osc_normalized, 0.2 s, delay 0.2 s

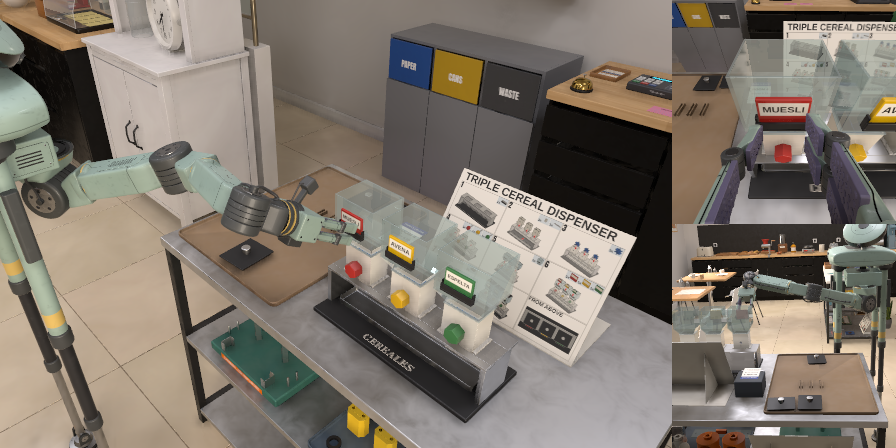R 550 -652 278, 86 -2 -52, -2 -100 0, 44. Base. Camera -106 -1322 892, 59 60 -54, 72 -70 0

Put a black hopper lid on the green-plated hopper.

[-0.093, 0.030, 0.050, 0.000, 0.000, 0.000, 0.27, 0.000, 0.000, 0.000]
